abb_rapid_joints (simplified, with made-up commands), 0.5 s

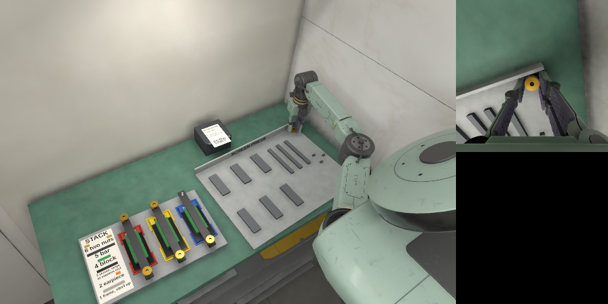R joints 58 94 -87 50 -89 94 9, 795 -376 33, 0 0 -100, -30 -95 0, 26. Torso joints 588. Base. Camera 62 479 1021, 56 -39 -73, -53 -84 4
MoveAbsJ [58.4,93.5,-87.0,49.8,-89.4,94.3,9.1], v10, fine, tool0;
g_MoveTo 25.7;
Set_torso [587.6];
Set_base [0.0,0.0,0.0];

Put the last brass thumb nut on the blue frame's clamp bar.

MoveAbsJ [56.8,98.5,-85.1,46.9,-87.1,99.5,6.3], v150, fine, tool0;
g_MoveTo 24.1;
Set_base [0.0,-0.1,0.0];
